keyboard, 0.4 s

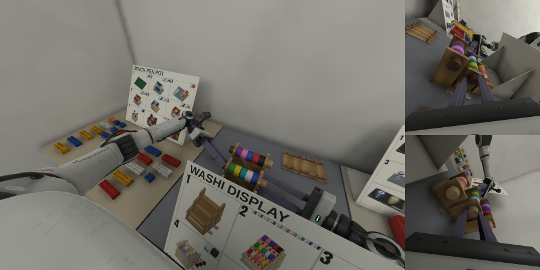R 223 433 261, -65 17 74, 26 -86 43, 31. L 84 427 345, 60 34 -72, -39 -66 -64, 31. Base. Camera 514, 0 63 77, 100 0 0

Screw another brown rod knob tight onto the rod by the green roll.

R> k17 j11 x11 L> i13 q1 l7 x11
